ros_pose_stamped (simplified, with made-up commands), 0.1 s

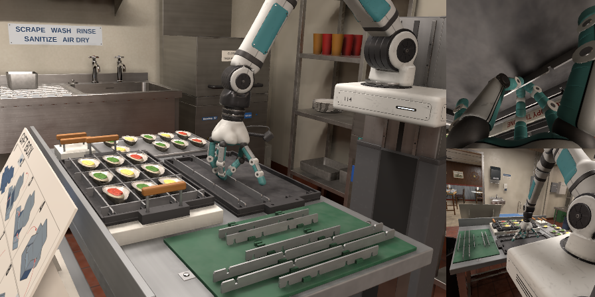R 558 -126 15, 10 -1 -99, 99 -11 10, 1, tips 0 -4 143, 111 -36 129, 6 9 145, -6 9 144, -111 -36 130. Base. Camera 1217 712 377, -59 -76 -26, -80 60 3
pose: {position: {x: 0.5578, y: -0.1258, z: 0.0147}, orientation: {x: 0.743, y: 0.667, z: 0.036, w: 0.037}}
gripper: {position: 0.0010}
thumb: {thumb_x: 0.0000, thumb_y: -0.0039, thumb_z: 0.1435}
index: {index_x: 0.1112, index_y: -0.0364, index_z: 0.1295}
middle: {middle_x: 0.0057, middle_y: 0.0092, middle_z: 0.1447}
ring: {ring_x: -0.0059, ring_y: 0.0090, ring_z: 0.1442}
little: {little_x: -0.1107, little_y: -0.0360, little_z: 0.1299}
base: {forward: 0.0000, left: 0.0000, turn_left: 0.000}

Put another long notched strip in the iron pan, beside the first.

pose: {position: {x: 0.5575, y: -0.1257, z: 0.0135}, orientation: {x: 0.743, y: 0.667, z: 0.036, w: 0.036}}
gripper: {position: 0.0009}
thumb: {thumb_x: 0.0000, thumb_y: 0.0181, thumb_z: 0.1247}
index: {index_x: 0.1115, index_y: -0.0366, index_z: 0.1291}
middle: {middle_x: -0.0022, middle_y: -0.0025, middle_z: 0.1367}
ring: {ring_x: 0.0012, ring_y: -0.0033, ring_z: 0.1357}
little: {little_x: -0.1115, little_y: -0.0363, little_z: 0.1291}
